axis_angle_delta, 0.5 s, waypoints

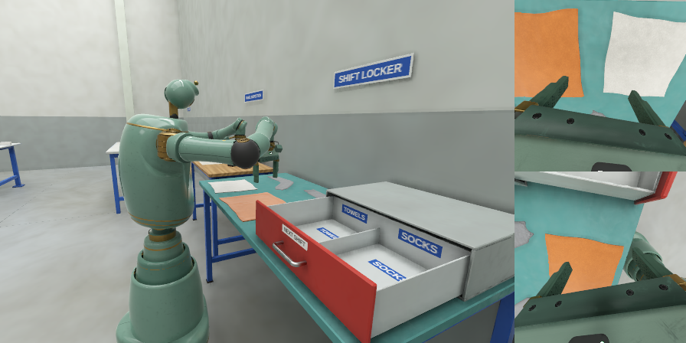R 450 -232 1022, 1 0 -100, -88 -48 -1, 110. L 447 229 1020, 0 0 -100, 9 100 0, 110. Base. Camera 106 -1205 1265, 29 93 -21, 95 -30 1

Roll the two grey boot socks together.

right position: 0.0 0.0 0.0
left position: 0.0 0.0 -0.1; rotation: 0.73 0.11 0.68 0.4
base: 5.8 -5.6 2.1
